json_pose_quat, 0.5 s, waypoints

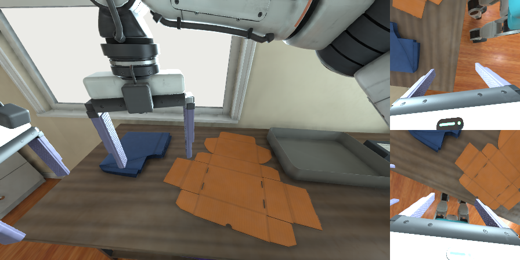R 372 21 1094, 0 0 -100, 0 -100 0, 128. L 372 273 1021, 0 0 -100, -100 0 0, 128. Base. Head -12 34. Camera 157 -18 1296, 81 -17 -56, -21 -98 0
{"right": {"position": [0.372, 0.021, 1.094], "rotation": [0.001, -1.000, 0.000, 0.000], "gripper": 0.128}, "left": {"position": [0.372, 0.273, 1.021], "rotation": [0.001, 0.707, -0.708, 0.000], "gripper": 0.128}, "base": [0.000, 0.000, 0.000], "head": [-0.209, 0.593]}

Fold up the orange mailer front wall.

{"right": {"position": [0.372, 0.022, 1.094], "rotation": [0.000, -1.000, 0.000, 0.000]}, "left": {"position": [0.372, 0.273, 1.020], "rotation": [0.000, 0.707, -0.707, 0.002]}, "base": [0.024, -0.003, -0.232]}
